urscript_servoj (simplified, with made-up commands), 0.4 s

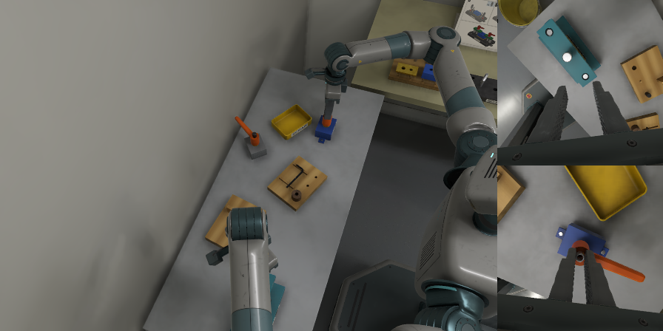R joints 77 73 -73 111 -88 92 -158, 516 -438 102, 0 9 -100, 26 -96 -9, 14. L joints 116 47 -89 110 -66 102 -53, 519 241 321, 0 0 -100, 87 -50 0, 40. Torso joints 691. Camera 345 535 1370, 24 -46 -86, -93 -37 -6
right: servoj([1.3445, 1.2687, -1.2778, 1.9342, -1.5370, 1.6035, -2.7508])
right: rq_move(227)
left: servoj([2.0197, 0.8131, -1.5448, 1.9212, -1.1557, 1.7874, -0.9329])
left: rq_move(176)
set_torso([0.691])

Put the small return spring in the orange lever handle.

right: servoj([1.3415, 1.2690, -1.2784, 1.9329, -1.5378, 1.6004, -2.7522])
right: rq_move(195)
